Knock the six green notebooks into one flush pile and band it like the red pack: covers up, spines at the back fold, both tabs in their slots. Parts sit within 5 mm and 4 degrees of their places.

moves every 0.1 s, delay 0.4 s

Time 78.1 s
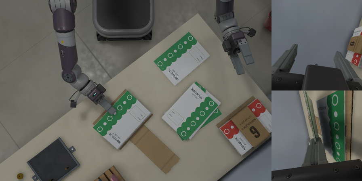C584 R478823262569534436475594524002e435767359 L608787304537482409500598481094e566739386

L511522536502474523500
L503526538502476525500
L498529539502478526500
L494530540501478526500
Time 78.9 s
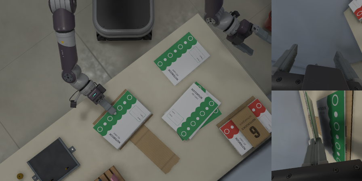C584 R478823262569534436475594524002e435767359 L623803330585531458456585473094e555728388

L460519514490484529500
L455517509488485528500
L452516505487485528500
L451515504487485528500
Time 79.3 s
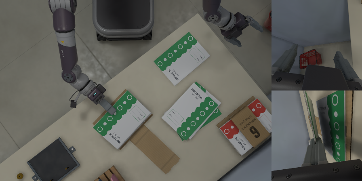C584 R478823262569534436475594524002e435767359 L614814341575561476436561453094e551723391

L454513503487487526500
L462510503489490521500
L474507503493493515500
L486503502
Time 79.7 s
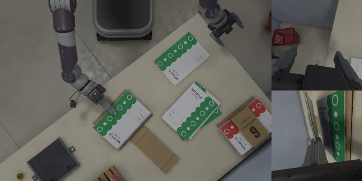C584 R478823262569534436475594524002e435767359 L595821343551583477431523431094e548719395

hold
hold
hold
hold
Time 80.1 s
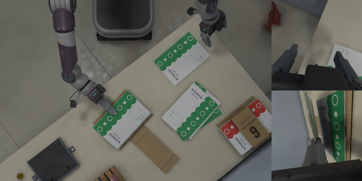C584 R478823262569534436475594524002e435767359 L584824344535589472437501422094e547717397

L499500501
R500498502 L499500502
L499500502
hold
hold
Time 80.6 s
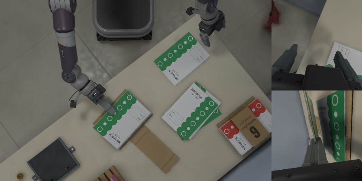C584 R478823262569534436475594524002e435767359 L584824344535589472437500423094e547717397

R502504501 L491501492499503500500
R505509501 L481503483499506500500
R504509500 L471505475500509501500
R501506500 L466507470500511501500
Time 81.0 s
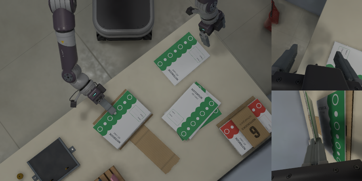C584 R478823263569534436475594524002e436767359 L584825344535589472437500423094e547717397

R500502501 L467509471499510500500
R500500502499500500528 L471511475499508500500
R500499502 L478513481499505501500
R500500501501500500500 L483515485
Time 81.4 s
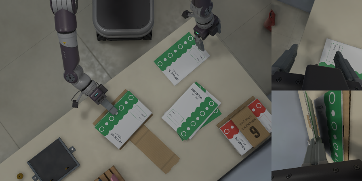C584 R480826262569534436475594524002e436770359 L575827336531590468429500429094e543719391

R500503501503500502500 L488514490
R499506502504500505500 L492511494
R499508502505500506500 L496510497
R499509503505500506500 L498511500
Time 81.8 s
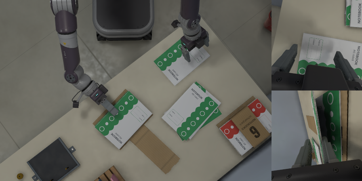C584 R480827262568534435475594523030e436771359 L564832325528589465423499436094e539725384

R499505502503500504500 L499507501
hold
hold
R500500500
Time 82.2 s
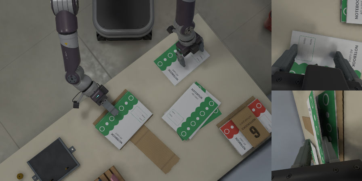C584 R480830262566542438469591529030e437771358 L561837323527590465423499436094e538729381

hold
R498499502502500501500 L496505501
R496499505504500504500 L488505501
R493500507505501506500 L475505502
